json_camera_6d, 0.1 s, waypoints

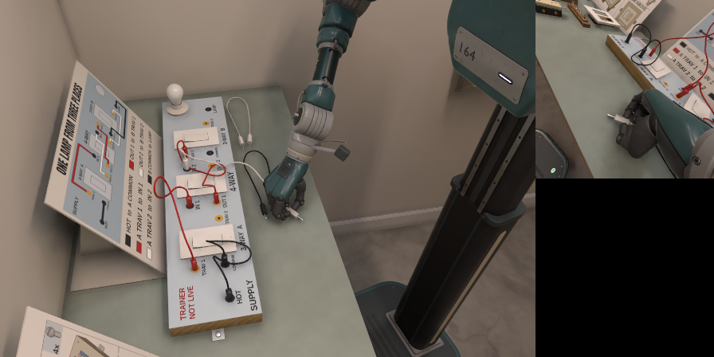R 50 84 1015, 10 78 62, -74 47 -47, 0, tips 18 34 106, 20 55 107, 7 44 71, -10 40 63, -21 39 57. Base. Camera 787, 1 -69 -72
{"arm": {"position": [0.050, 0.084, 1.015], "rotation": [0.661, 0.412, -0.627, -0.743, 0.474, -0.473], "gripper": 0.000, "thumb": [0.018, 0.034, 0.106], "index": [0.020, 0.055, 0.107], "middle": [0.007, 0.044, 0.071], "ring": [-0.010, 0.040, 0.063], "little": [-0.021, 0.039, 0.057]}, "base": [0.000, 0.000, 0.000]}

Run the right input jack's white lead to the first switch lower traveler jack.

{"arm": {"position": [0.051, 0.074, 1.004], "rotation": [0.661, 0.412, -0.627, -0.743, 0.474, -0.473], "gripper": 0.000, "thumb": [0.019, 0.038, 0.104], "index": [0.019, 0.051, 0.106], "middle": [0.007, 0.044, 0.066], "ring": [-0.010, 0.040, 0.059], "little": [-0.021, 0.040, 0.054]}, "base": [0.000, 0.000, -0.001]}
